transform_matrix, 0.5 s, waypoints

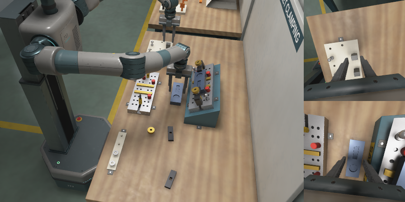R 678 21 892, 0 0 -100, 100 0 0, 68. L 571 440 932, 0 0 -100, 100 0 0, 46. Base. Camera 720 -1077 1936, -11 68 -72, 98 17 1
right matrix: 0.003 1.000 -0.003 0.678 1.000 -0.003 -0.001 0.021 -0.001 -0.003 -1.000 0.892; gripper: 0.068
left matrix: 0.001 1.000 -0.001 0.571 1.000 -0.001 0.001 0.440 0.001 -0.001 -1.000 0.932; gripper: 0.046
base: 0.000 0.000 0.000

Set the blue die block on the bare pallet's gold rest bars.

right matrix: 0.003 1.000 -0.002 0.677 1.000 -0.003 -0.001 0.021 -0.001 -0.002 -1.000 0.866; gripper: 0.067
